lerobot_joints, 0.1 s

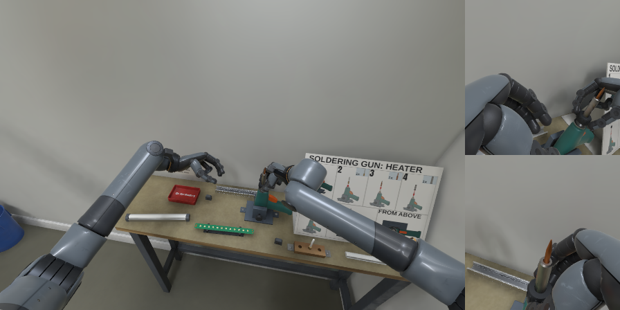R joints 45 39 -59 95 34 -48 77, 645 -3 168, -1 46 -89, 100 1 0, 28, tips 17 25 123, 26 70 124, 6 69 124, -14 42 56. L joints 23 36 -9 88 90 -64 12, 617 159 209, -23 -81 -54, -96 28 -1, 27, tips 17 -25 123, 25 -68 125, 6 -68 124, -13 -41 67. Torso joints 702. Base. Camera 134 15 708, 76 14 -63, 18 -98 0
{"right_j1.pos": 45.2, "right_j2.pos": 38.7, "right_j3.pos": -58.7, "right_j4.pos": 95.2, "right_j5.pos": 33.8, "right_j6.pos": -48.5, "right_j7.pos": 77.2, "right_grip.pos": 29, "right_thumb_x.pos": 16.7, "right_thumb_y.pos": 25.1, "right_thumb_z.pos": 123.3, "right_index_x.pos": 25.6, "right_index_y.pos": 70.0, "right_index_z.pos": 124.2, "right_middle_x.pos": 5.6, "right_middle_y.pos": 69.3, "right_middle_z.pos": 123.9, "right_ring_x.pos": -13.5, "right_ring_y.pos": 42.4, "right_ring_z.pos": 56.2, "left_j1.pos": 22.9, "left_j2.pos": 35.5, "left_j3.pos": -8.8, "left_j4.pos": 88.1, "left_j5.pos": 90.4, "left_j6.pos": -63.9, "left_j7.pos": 11.7, "left_grip.pos": 28, "left_thumb_x.pos": 16.9, "left_thumb_y.pos": -24.8, "left_thumb_z.pos": 123.2, "left_index_x.pos": 25.5, "left_index_y.pos": -68.3, "left_index_z.pos": 124.5, "left_middle_x.pos": 5.6, "left_middle_y.pos": -68.5, "left_middle_z.pos": 124.2, "left_ring_x.pos": -13.1, "left_ring_y.pos": -40.6, "left_ring_z.pos": 66.7, "t1.pos": 702.0, "forward.pos": 0.0, "left.pos": 0.0, "turn_left.pos": 0.0}

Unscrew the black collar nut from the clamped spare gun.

{"right_j1.pos": 41.0, "right_j2.pos": 31.5, "right_j3.pos": -56.9, "right_j4.pos": 96.1, "right_j5.pos": 13.6, "right_j6.pos": -64.1, "right_j7.pos": 100.1, "right_grip.pos": 31, "right_thumb_x.pos": 16.9, "right_thumb_y.pos": 23.9, "right_thumb_z.pos": 123.3, "right_index_x.pos": 25.5, "right_index_y.pos": 70.1, "right_index_z.pos": 124.1, "right_middle_x.pos": 5.6, "right_middle_y.pos": 70.7, "right_middle_z.pos": 124.0, "right_ring_x.pos": -13.4, "right_ring_y.pos": 42.5, "right_ring_z.pos": 56.2, "left_j1.pos": 22.9, "left_j2.pos": 35.6, "left_j3.pos": -8.7, "left_j4.pos": 88.1, "left_j5.pos": 90.4, "left_j6.pos": -64.0, "left_j7.pos": 11.7, "left_grip.pos": 28, "left_thumb_x.pos": 17.0, "left_thumb_y.pos": -25.4, "left_thumb_z.pos": 123.4, "left_index_x.pos": 25.4, "left_index_y.pos": -68.5, "left_index_z.pos": 124.6, "left_middle_x.pos": 5.6, "left_middle_y.pos": -68.7, "left_middle_z.pos": 124.3, "left_ring_x.pos": -13.2, "left_ring_y.pos": -40.6, "left_ring_z.pos": 67.3, "t1.pos": 701.6, "forward.pos": 0.0, "left.pos": 0.0, "turn_left.pos": 0.0}
